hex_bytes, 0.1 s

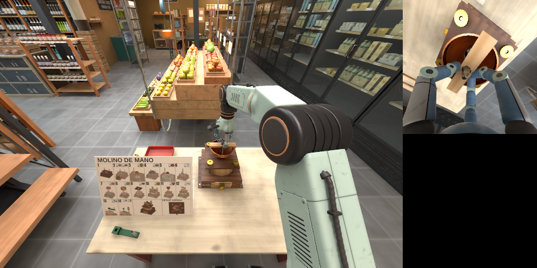R 113 484 478, -1 99 -14, -4 14 99, 15, tips 0 -27 147, 5 8 141, -7 7 141. Base. Head 0 41. Camera 717, 0 66 75, 100 0 0

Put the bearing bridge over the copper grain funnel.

806805822800800800E69800800800800800800800800800800800800800800
